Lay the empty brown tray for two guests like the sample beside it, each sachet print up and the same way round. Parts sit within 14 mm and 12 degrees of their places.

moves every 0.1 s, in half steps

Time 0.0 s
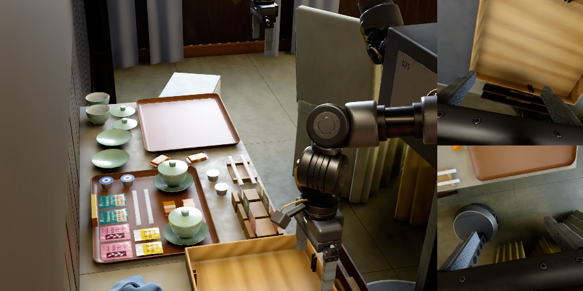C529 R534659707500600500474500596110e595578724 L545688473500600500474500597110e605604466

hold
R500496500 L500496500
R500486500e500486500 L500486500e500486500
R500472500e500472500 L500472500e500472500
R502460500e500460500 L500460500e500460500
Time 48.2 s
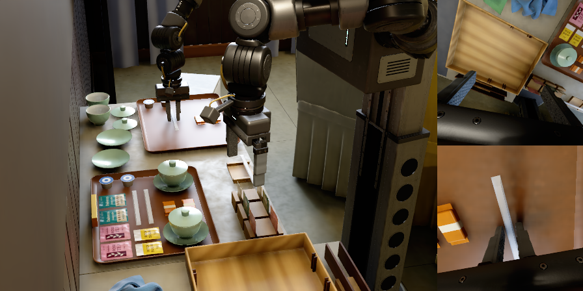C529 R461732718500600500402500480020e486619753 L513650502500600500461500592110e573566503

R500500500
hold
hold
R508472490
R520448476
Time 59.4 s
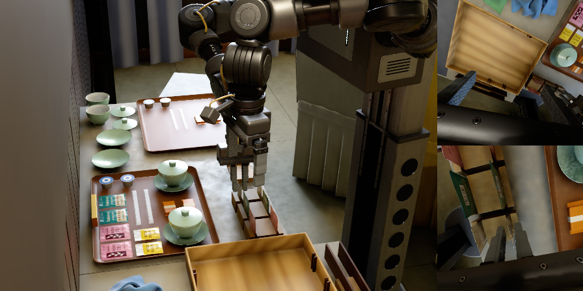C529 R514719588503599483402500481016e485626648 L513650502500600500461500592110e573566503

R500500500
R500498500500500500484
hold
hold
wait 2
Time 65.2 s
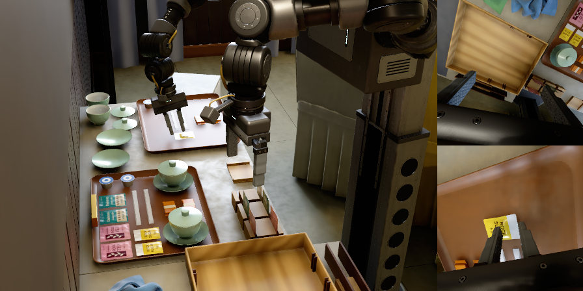C529 R467728687524596487404521480028e477623736 L513650502500600500461500592110e573566503

hold
R508470486e496478499
R516442468
R537436436500500502500
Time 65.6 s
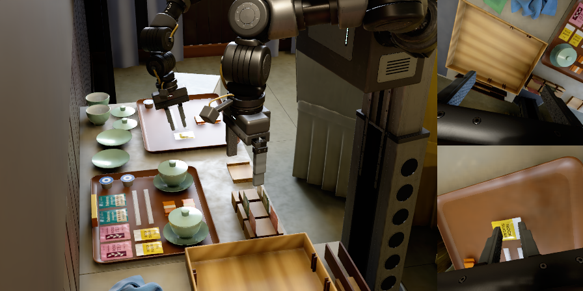C529 R469721683523596487404520480028e477619736 L513650502500600500461500592110e573566503

R559450412499500506496
R570464395498500509500
R573474393500500508500e477498429
R573480391499500506500e475502411
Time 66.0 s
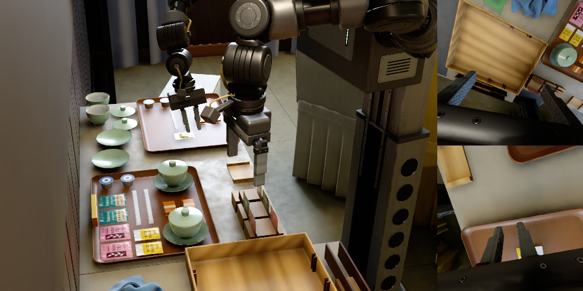C529 R483714661517598486403514480024e473618727 L513650502500600500461500592110e573566503

R573480389497500507500e478502402
R575482390497500505500
R575480392499500506500
R575480390499500506500
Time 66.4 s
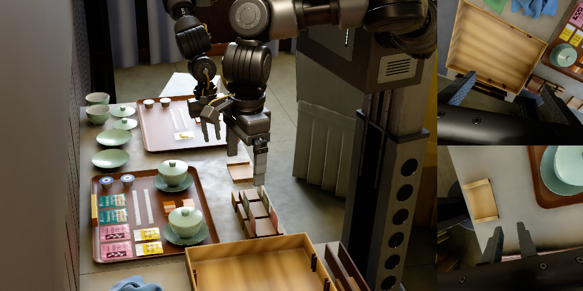C529 R498710638513598485402510480024e469619705 L513650502500600500461500592110e573566503

R573480391497500507500
R573482393497500507500e517496363
R573480393497500507500e527490361
R573482391498500509500e539490358
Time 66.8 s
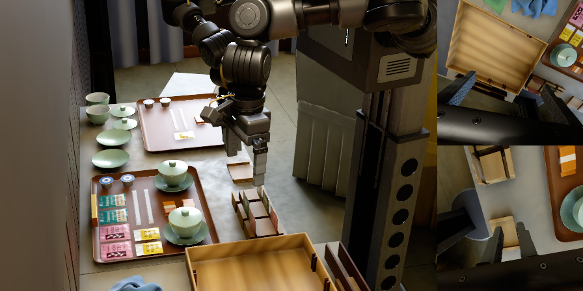C529 R512706616508598484402505480024e472618676 L513650502500600500461500592110e573566503

R571486393498500509500e550496364
R565494404499500506500e553498382
R554506419499500504500
R541524437
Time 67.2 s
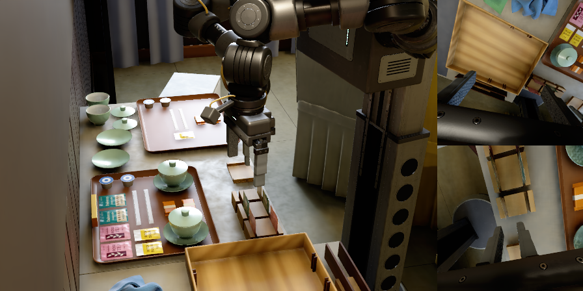C529 R525706596504599483402500480024e482618652 L513650502500600500461500592110e573566503

R530538454
R516528477
R505512493
hold
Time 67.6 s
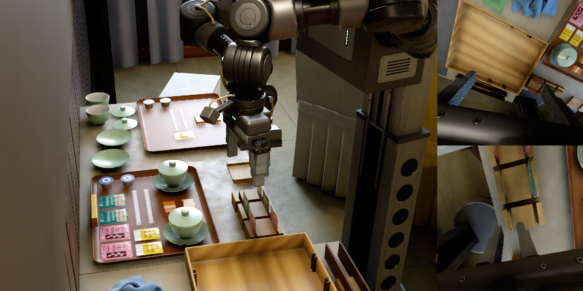C529 R528711592504599483402500480024e486622646 L513650502500600500461500592110e573566503

hold
R500512498
R501526496500500500492
R501532496
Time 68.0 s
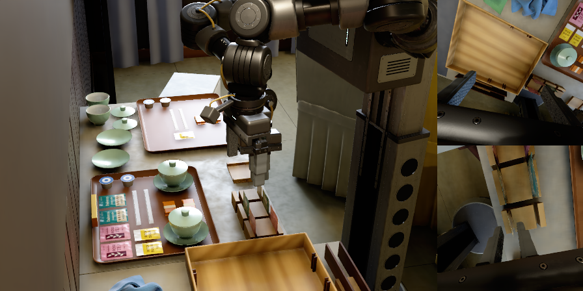C529 R528714591504599483402500480023e487624645 L513650502500600500461500592110e573566503

R501528496
R499524496
R502522498
R502514498
